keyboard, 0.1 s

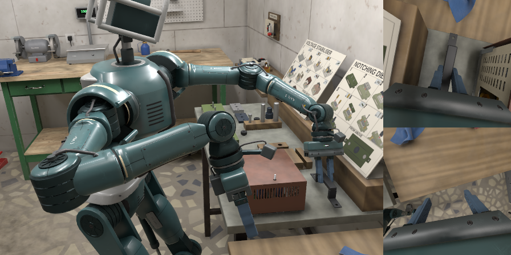R 94 470 621, 28 94 -20, 3 -21 -98, 80. L 398 613 1009, 3 92 -39, -100 0 -6, 21. Base. Camera 1524, -2 38 92, 100 4 0

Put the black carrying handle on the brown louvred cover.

L> a2 r25 x8
